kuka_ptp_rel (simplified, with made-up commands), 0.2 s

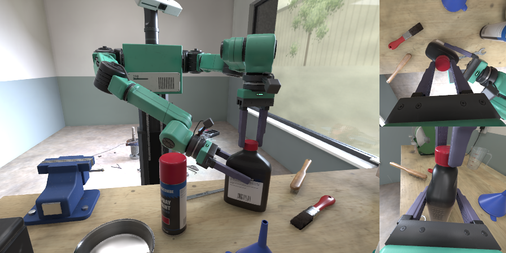R joints 79 -4 -117 58 123 6 152, 590 212 97, 45 81 -38, 87 -49 0, 63. L joints 86 29 -78 61 82 -96 -151, 591 217 187, 1 -1 -100, -5 -100 1, 39. Torso joints 823. Camera 1037 -51 375, -93 22 -28, 22 97 1

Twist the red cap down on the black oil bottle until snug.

R: PTP_REL {A1 0.32, A2 0.22, A3 -0.19, A4 0.50, A5 1.40, A6 0.24, A7 -1.03}
R: GRIP(80.0)
L: PTP_REL {A1 -0.08, A2 0.54, A3 0.16, A4 0.97, A5 0.09, A6 0.02, A7 0.27}
L: GRIP(62.5)
